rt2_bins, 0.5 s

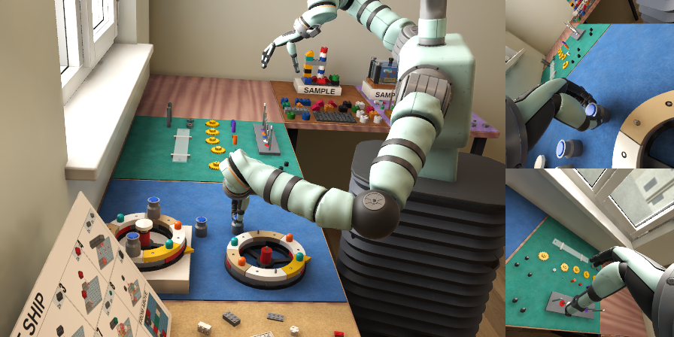R 447 -108 1056, 0 0 -100, 100 0 0, 81, tips 13 -10 103, 18 89 104, 3 90 105. L 425 327 789, 0 0 -100, -34 94 0, 20, tips 13 -22 104, 18 -55 105, 4 -54 105. Base. Camera 162 1348 1428, 21 -88 -43, -96 -26 8

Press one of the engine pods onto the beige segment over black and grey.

0 128 128 128 128 128 128 0 128 128 128 128 128 128 128 128 128 128 128 128 128 128 128 246 129 120 126 128 132 127 128 130 127 128 128 128
